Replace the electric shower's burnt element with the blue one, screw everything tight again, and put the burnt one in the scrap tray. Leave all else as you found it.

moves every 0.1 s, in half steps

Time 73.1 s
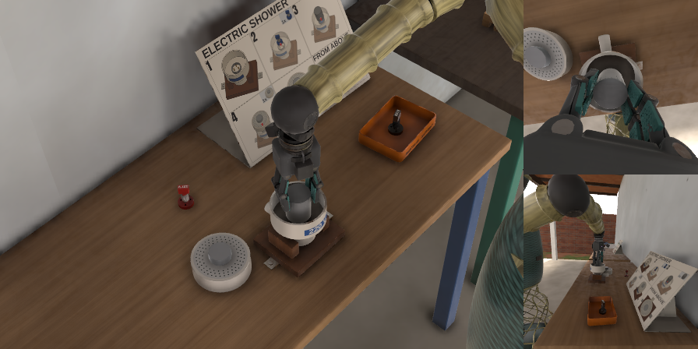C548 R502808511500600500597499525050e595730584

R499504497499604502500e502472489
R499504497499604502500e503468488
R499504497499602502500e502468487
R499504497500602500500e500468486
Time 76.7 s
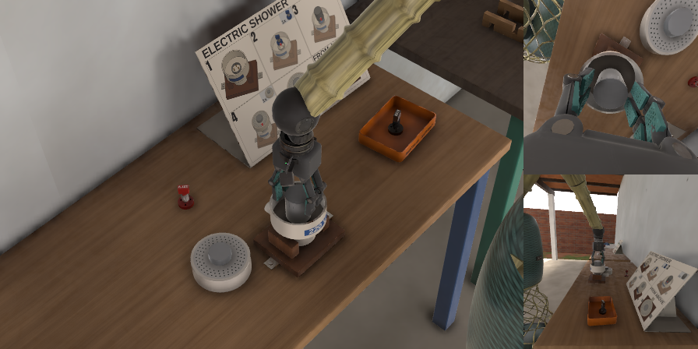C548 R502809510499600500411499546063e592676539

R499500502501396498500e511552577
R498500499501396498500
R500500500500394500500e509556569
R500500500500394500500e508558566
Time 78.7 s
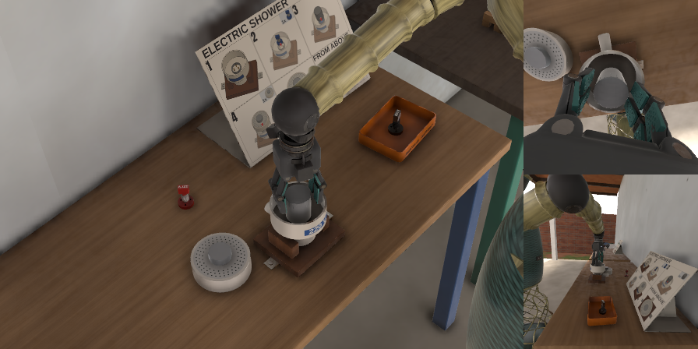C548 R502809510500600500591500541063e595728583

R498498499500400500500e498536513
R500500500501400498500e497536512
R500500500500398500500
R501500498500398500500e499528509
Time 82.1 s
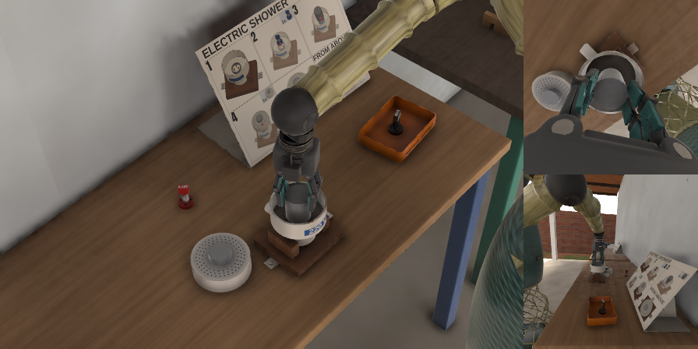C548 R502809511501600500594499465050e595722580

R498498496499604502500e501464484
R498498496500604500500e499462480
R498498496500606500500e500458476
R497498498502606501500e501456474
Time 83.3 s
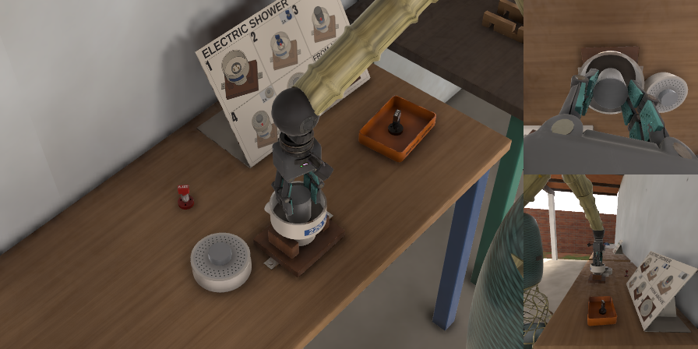C548 R502809510500600499407500462050e595693560

R497498501502606501500
R497498501502600501500e494448441
R497498501502586501500
R499498502502572501500
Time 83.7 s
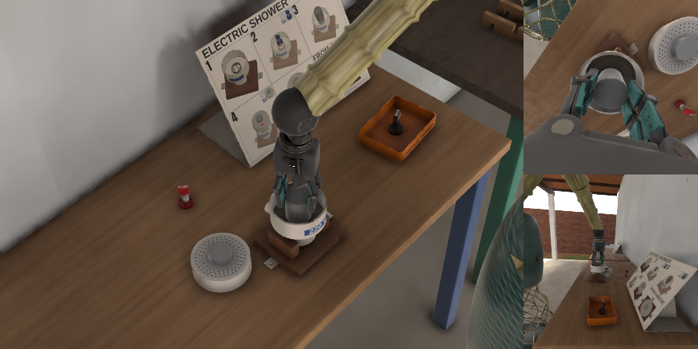C548 R502810510500600499405500531050e593683548

R499498502502560501500e495466453
R499498502502552501500
R500498500502546501500
R500498500500542500500
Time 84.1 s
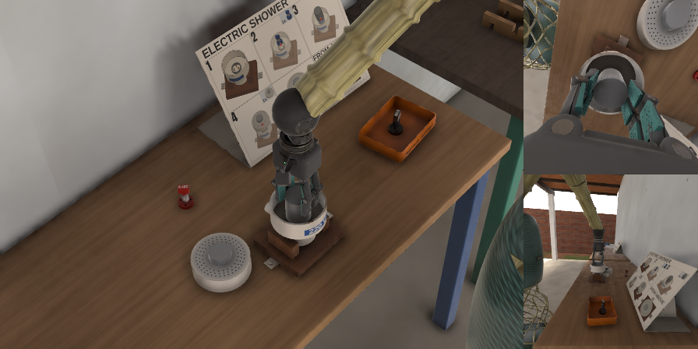C548 R502810510500600499424500564050e592677539

R500498500500536500500e491470446
R500496500502528501500
R500496500503518499500e492480458
R500496500501512498500e493484464
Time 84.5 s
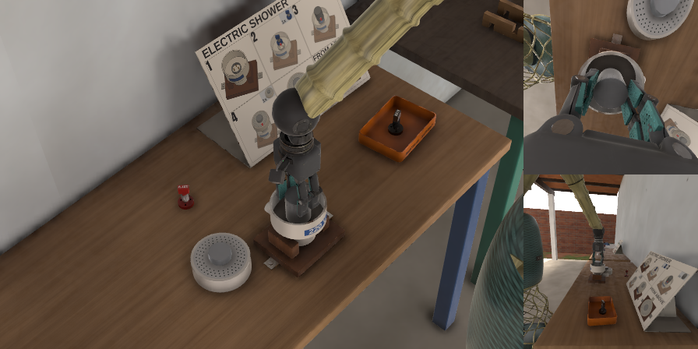C548 R502810510500600499436500577050e590672531

R500496500501510498500
R500496500501510498500e495488475
R500496500500510500500
R500496500500510500500e497490476
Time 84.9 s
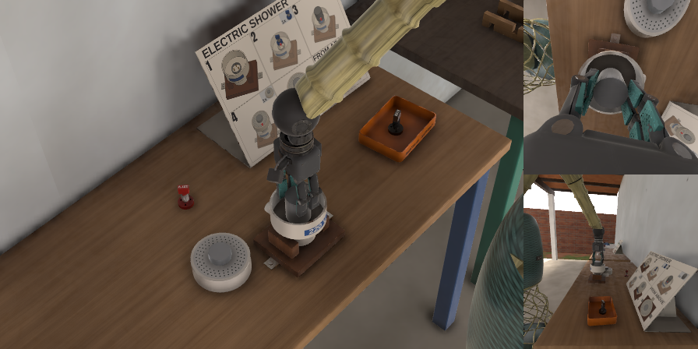C548 R502810510500600500439500579050e589670526

R500500500500500500500e500500500
hold
hold
hold
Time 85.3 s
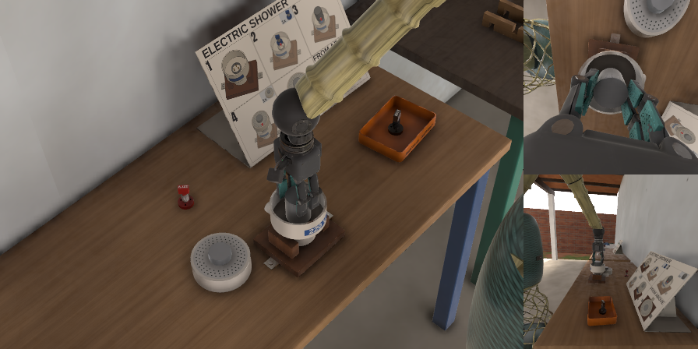C548 R502810510500600500439500579050e589670526

hold
R500500500500500500518
hold
hold
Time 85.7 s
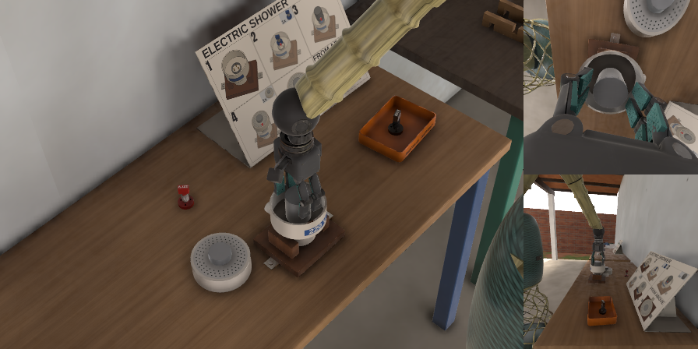C548 R502810511500600500439500579068e589670526

hold
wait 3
R501494498500498500500
R500488500500494500500
R498476499502482504500
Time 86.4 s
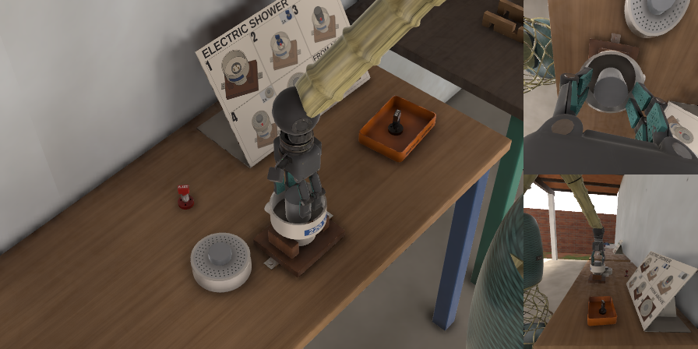C548 R502808511500600500437500578068e590670526

R492466497503466507500
R483458493507444514500e537496527
R472458491514424526500e542496531
R460466485522414535500e531490511
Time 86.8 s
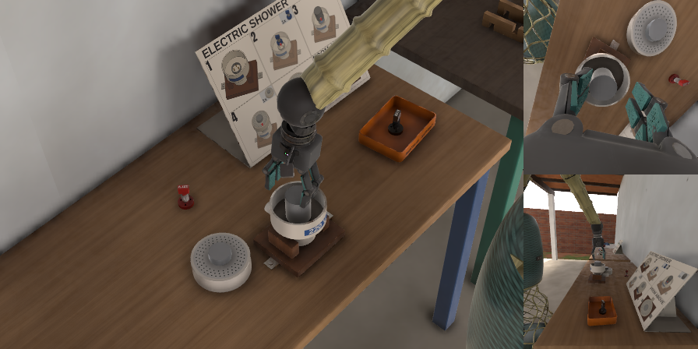C548 R498800509487599503412487546068e598668531

R445476477529410539500e515484486
R435488471536410536500e494486467
R431494470540410530500e474490456
R433502471543412519500e464502468
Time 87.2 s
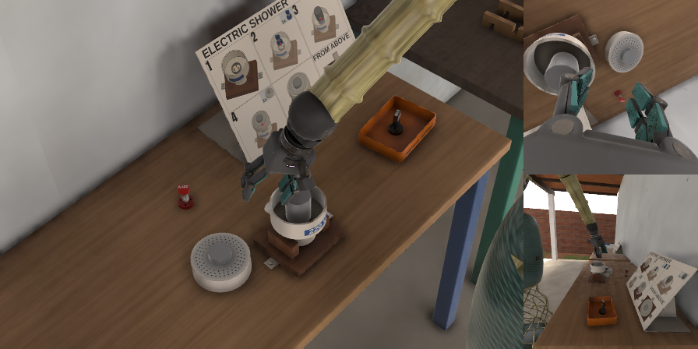C548 R485797504458590508411461475068e596666526

R434506472544416510500e457520495
R444518476540420498500
R454526483537426489500
R461534486532430481500
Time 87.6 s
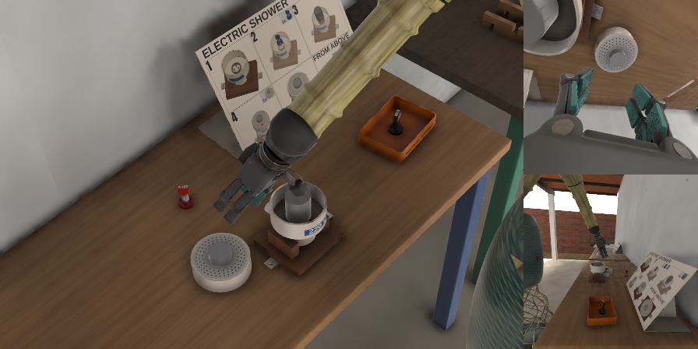C548 R472800499454588507446478419068e587674531

R470538487524436475500e448586573
R475542490520440470500e447592568
R478544493519440469500e442590550
R479546488512436467500e440592539
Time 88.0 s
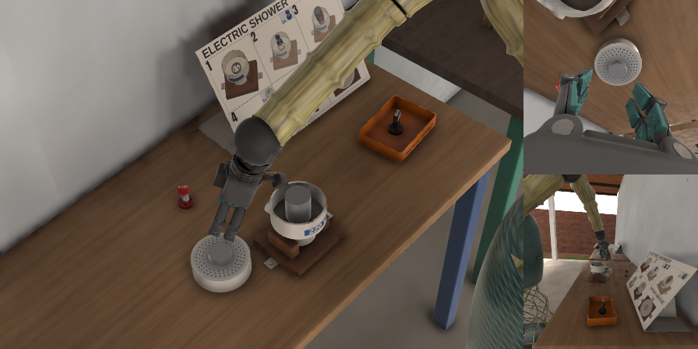C548 R467809496471596504488500401068e575694545

R479546488509432465500e436594527
R480548491508430467500e437592515
R481546492505432472500e442584507
R487534494503444481500e459564504
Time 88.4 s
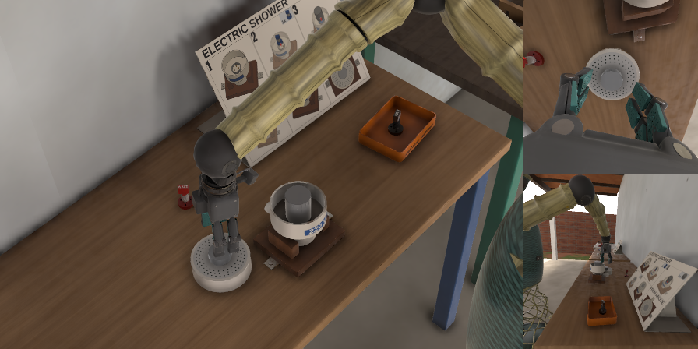C548 R462819494495600500540502409068e561714549

R495522497502462489500
R499510497501478496500
hold
hold
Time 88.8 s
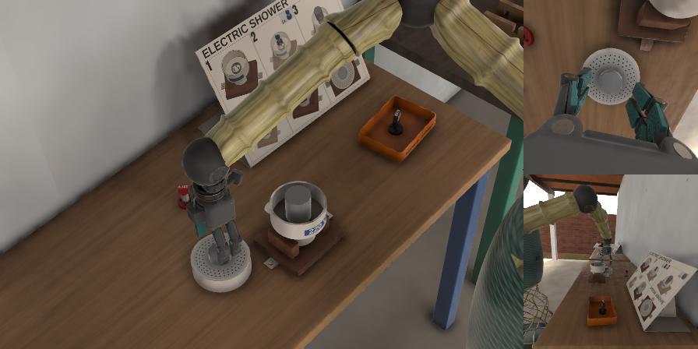C548 R461822494500600500557500418068e558719550

R500500500
hold
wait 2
R500504500
R500512500
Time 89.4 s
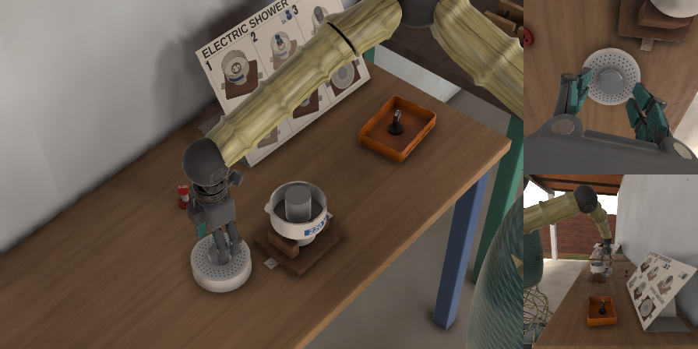C548 R461823494500600500557500418068e558719550

R500522500
R500526500
R500528500
R500528500
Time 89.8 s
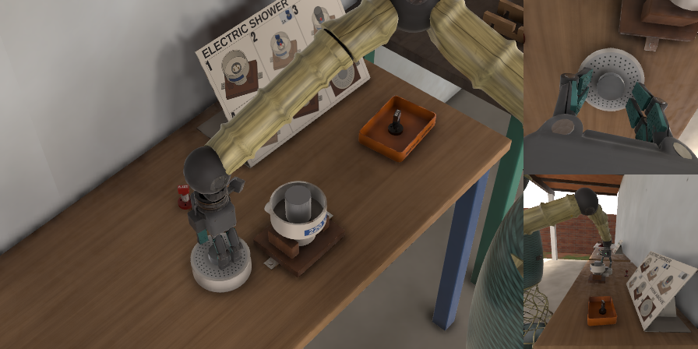C548 R461829494500600500557500418068e557721549

R500522500e497516505
R500512500
hold
hold
hold
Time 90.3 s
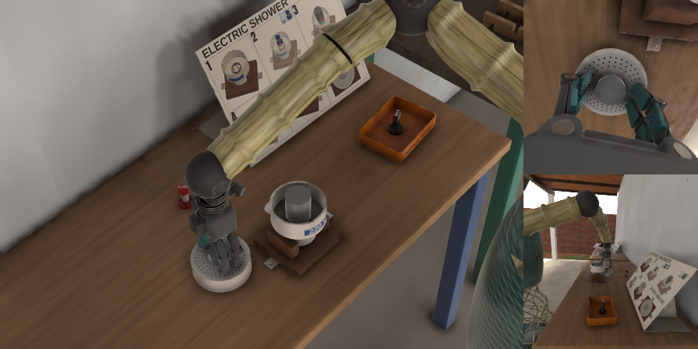C548 R461831494500600500557500418068e556723550

R500500500
R500500500500500500460
R500500500500500500460
R500500500500500500460
